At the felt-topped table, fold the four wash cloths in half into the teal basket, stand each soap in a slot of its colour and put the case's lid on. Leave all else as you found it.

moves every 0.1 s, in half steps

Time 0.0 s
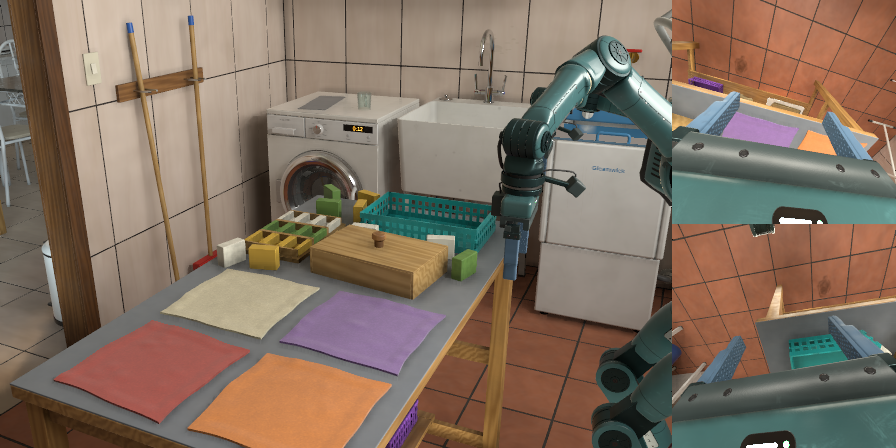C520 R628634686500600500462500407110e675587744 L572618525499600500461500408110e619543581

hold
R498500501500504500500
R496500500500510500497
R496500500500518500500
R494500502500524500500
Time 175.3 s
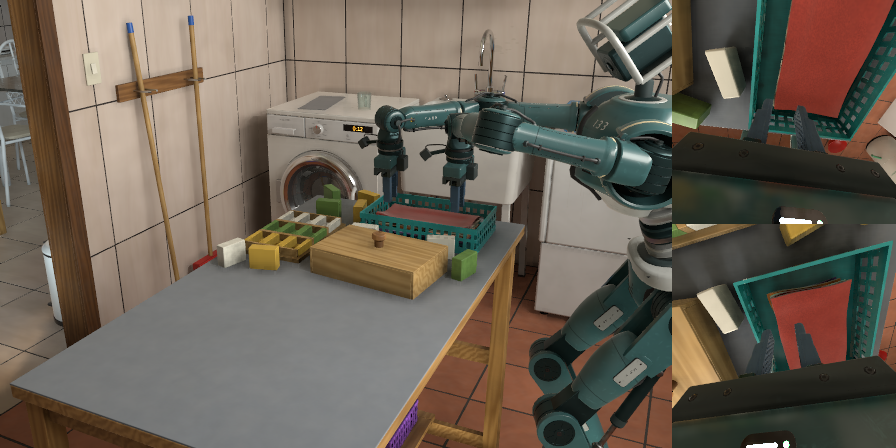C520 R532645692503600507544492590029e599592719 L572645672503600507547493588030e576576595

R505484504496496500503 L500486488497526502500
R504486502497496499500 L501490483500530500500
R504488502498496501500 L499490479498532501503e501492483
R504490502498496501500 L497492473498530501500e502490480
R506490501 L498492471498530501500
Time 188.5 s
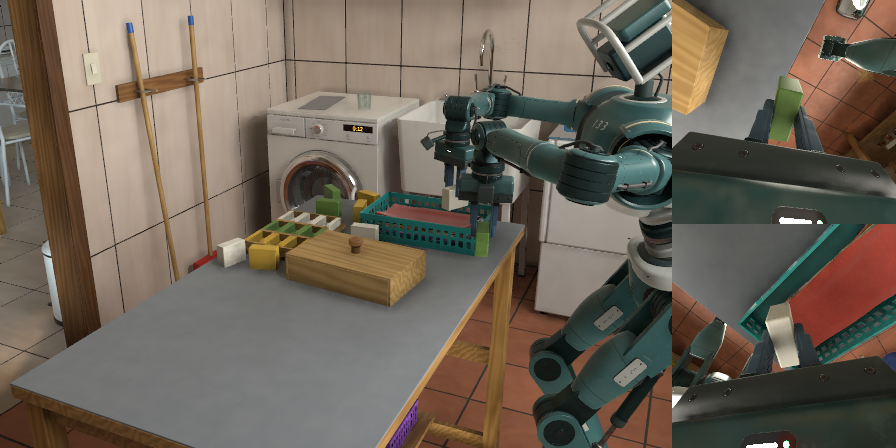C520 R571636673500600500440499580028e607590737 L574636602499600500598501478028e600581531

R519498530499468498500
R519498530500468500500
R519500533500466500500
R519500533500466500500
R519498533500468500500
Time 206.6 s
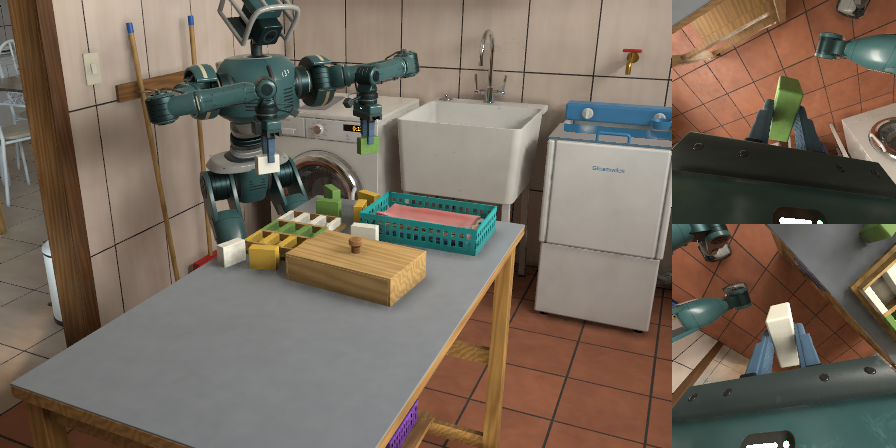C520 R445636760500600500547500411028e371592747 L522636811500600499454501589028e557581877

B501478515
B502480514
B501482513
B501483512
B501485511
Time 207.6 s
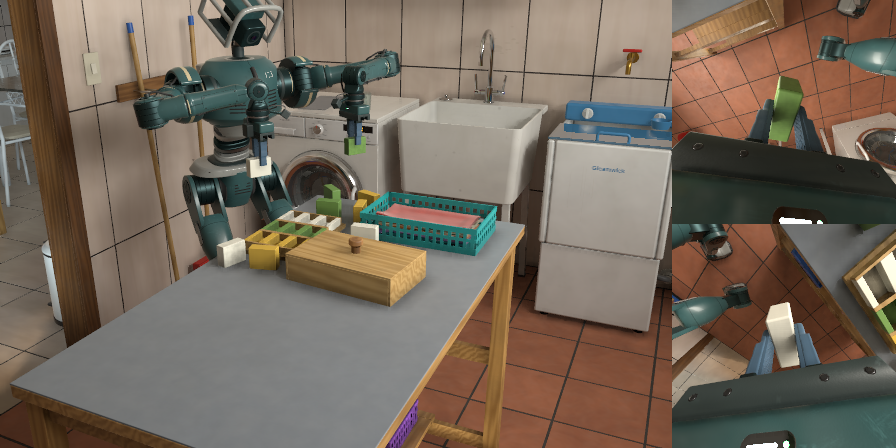C520 R439636752500600500554500416028e367592733 L511636810500600499446501584028e541581879

B500495504
B500497503
B500498501
B501498501
B502497502
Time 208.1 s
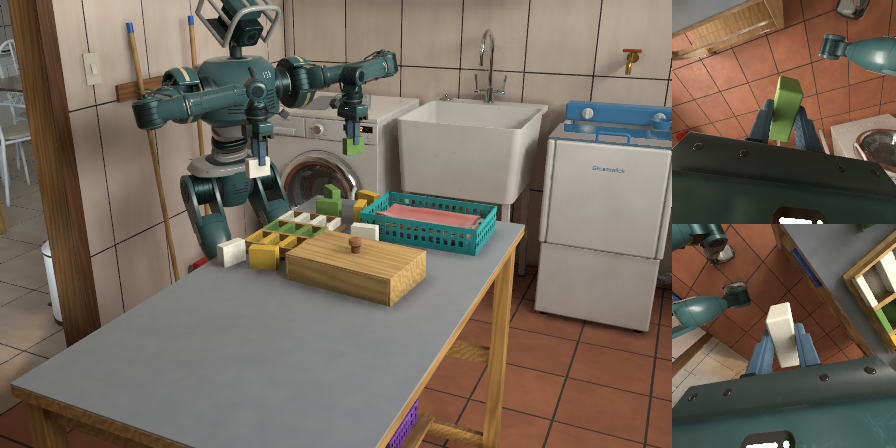C520 R439635751500600500555500417028e367592732 L510636810500600499445501584028e540581879

B503495503
B504491505
B505488507
B506485508
B508483510
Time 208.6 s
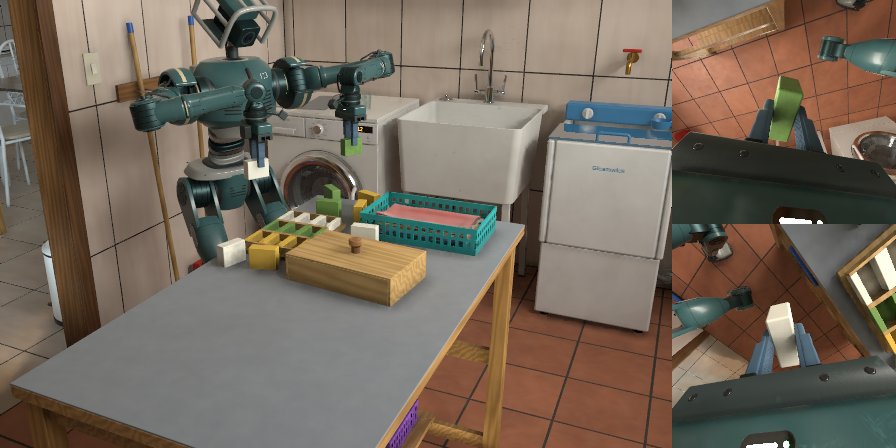C520 R438635747500600500557500418028e366592726 L508636807500600499443501582028e536581877

B509480512
B510478513
B511475514
B513473515
B514472517
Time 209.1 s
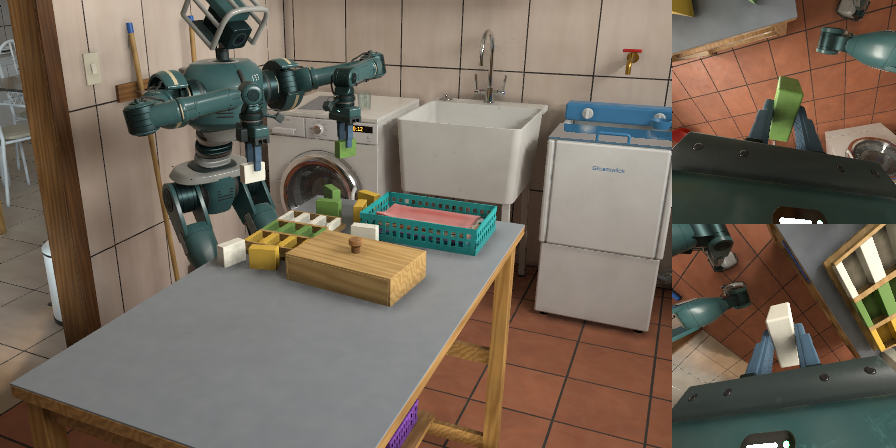C520 R436635738500600500561500421028e366592712 L503636801500600499440501580028e528581871

B514470518
B515468519
B516466520
B517465520
B517463521
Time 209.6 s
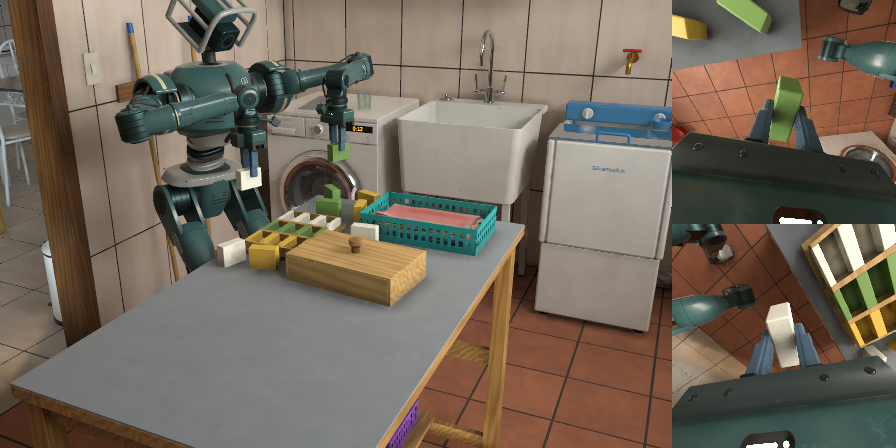C520 R435636723500600500566500425028e367592692 L497636791500600499434501575028e516581863

B517462522
B518462522
B518462522
B519461523
B519461523
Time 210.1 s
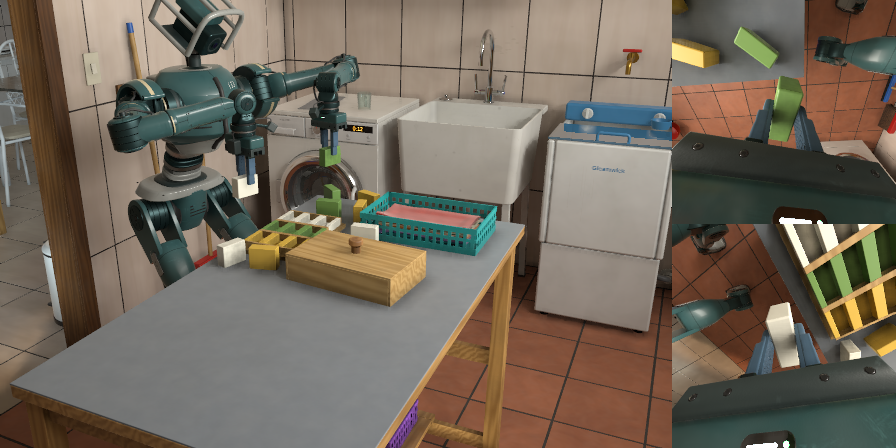C520 R434635704500600500573500432028e369592669 L490636777501600499427501569028e503581852

B518461523
B518462522
B518462522
B518463522
B517464521
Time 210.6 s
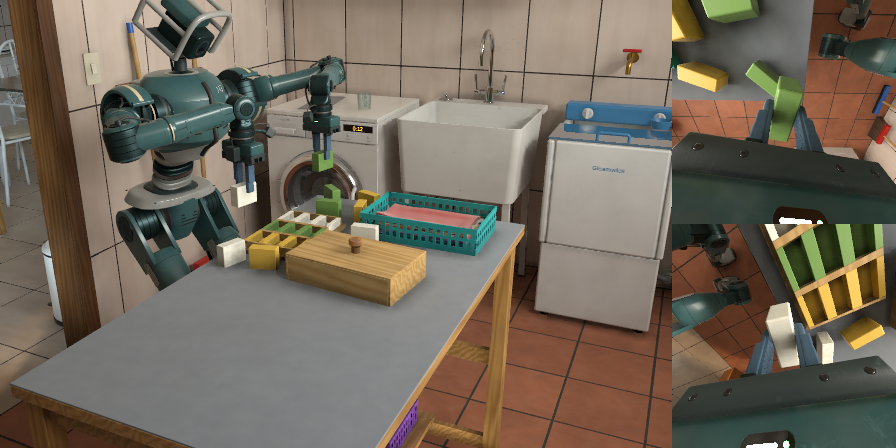C520 R436636686500600500579500438028e374592645 L485636764501600499422501562028e492581839

B516465520
B515466520
B515468519
B515470518
B514472516
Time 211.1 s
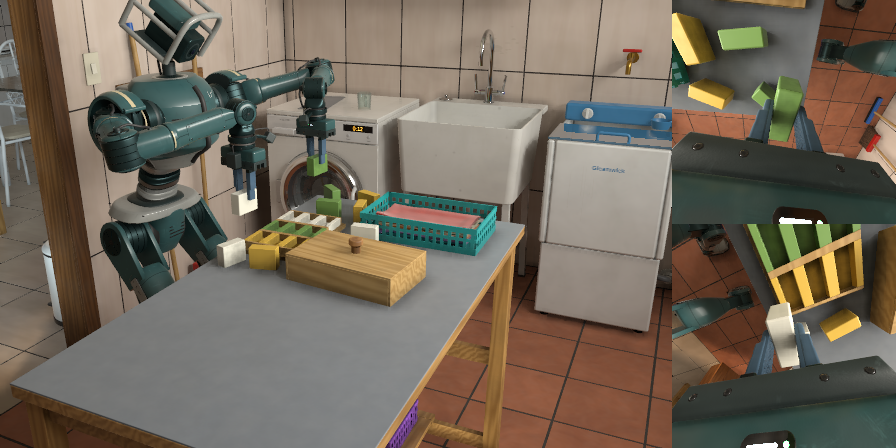C520 R438636671500600500583500444028e379592626 L481636753501600499417501556028e483581828

B512474515
B511476514
B510478513
B509481511
B507484510
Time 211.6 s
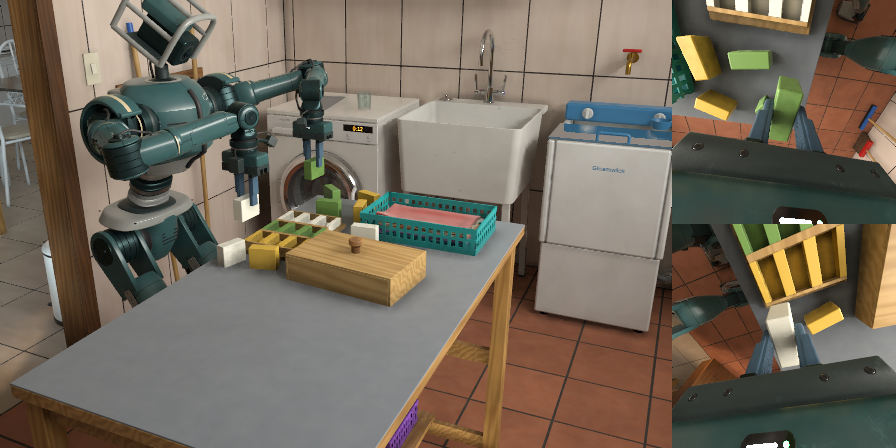C520 R440636660500600500586500448028e384592612 L479636744501600500415501552028e477581820

B506486508
B505489506
B504492505
B502495503
hold
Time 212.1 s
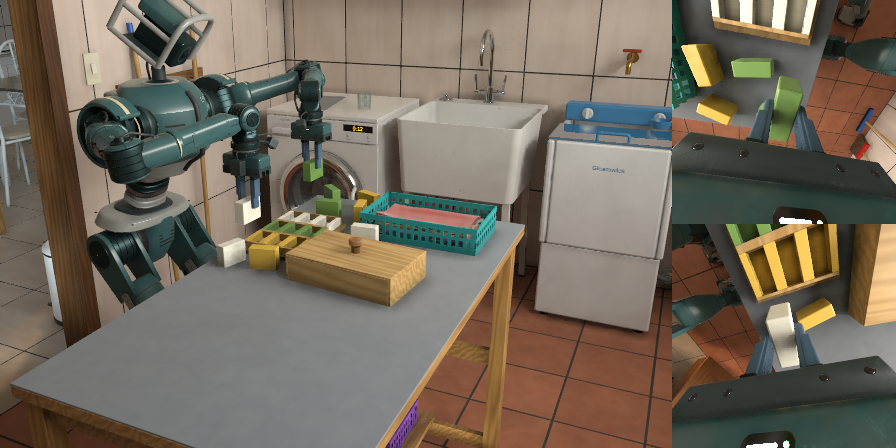C520 R442636656500600500587500450028e386592607 L478636741501600500413501550028e474581816

hold
hold
hold
hold
R497500495 L500500488
